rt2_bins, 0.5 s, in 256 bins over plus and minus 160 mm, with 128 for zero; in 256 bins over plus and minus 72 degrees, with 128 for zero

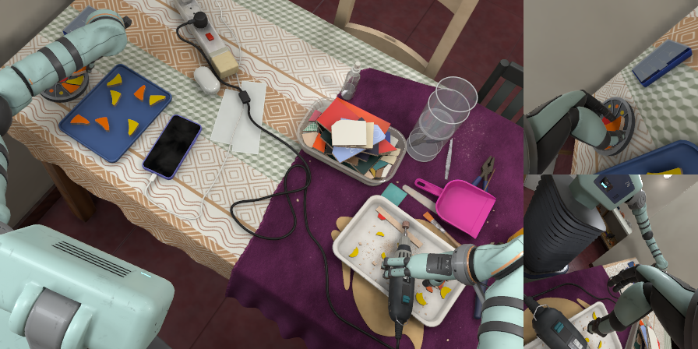R 550 -275 171, 1 12 -99, -45 89 11, 61, tips 12 3 105, 18 76 105, 3 76 105. L 535 569 43, -1 0 -100, 35 -94 -1, 8, tips 13 -25 104, 13 -56 105, 5 -36 57. Base. Camera 126 -202 1155, 38 23 -90, 63 -77 7

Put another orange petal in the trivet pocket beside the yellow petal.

0 128 128 128 128 128 128 61 128 128 128 128 128 128 128 128 128 127 138 114 128 128 136 255 128 128 128 128 128 128 128 128 128 128 128 128
